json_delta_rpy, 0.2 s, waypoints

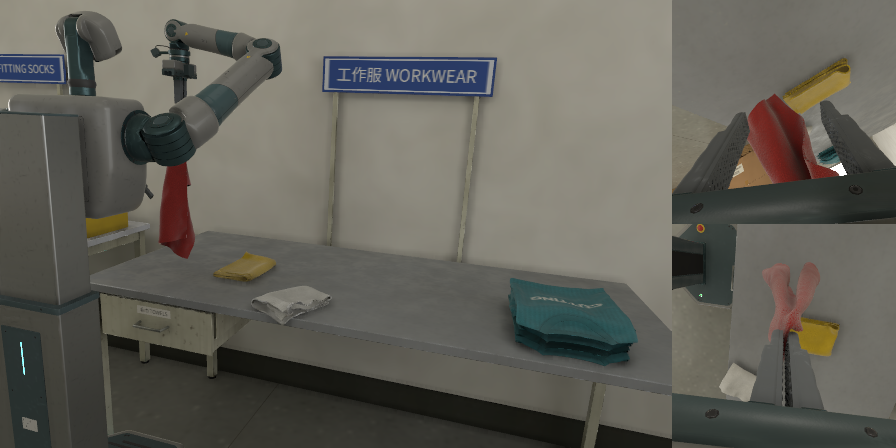R 457 -10 1377, 0 0 -100, 100 0 0, 4. L 528 228 1048, 0 -71 -71, 91 -30 30, 79. Base. Camera -934 -965 1375, 94 26 -22, 28 -96 5

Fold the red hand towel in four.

{"right": {"position": {"x": 0.1, "y": 0.1, "z": 0.2}, "rotation": {"roll": 0.0, "pitch": 0.0, "yaw": 0.2}, "grip": 0.00}, "left": {"position": {"x": 0.1, "y": 0.0, "z": 0.0}}, "base": {"forward": -0.1, "left": 0.1, "turn_left": 0.0}}
